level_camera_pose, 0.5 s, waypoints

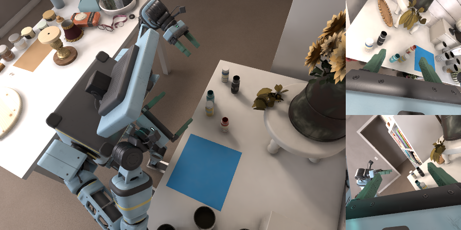R -83 638 392, 66 7 75, 66 41 -63, 110. L -21 723 730, 65 53 -55, -43 -35 -83, 80. Camera 993, -12 86 50, 99 14 0
R479660348566507575566541437110 L495681432565553445457465417080

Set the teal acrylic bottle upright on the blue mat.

L504701425541577450428493431065
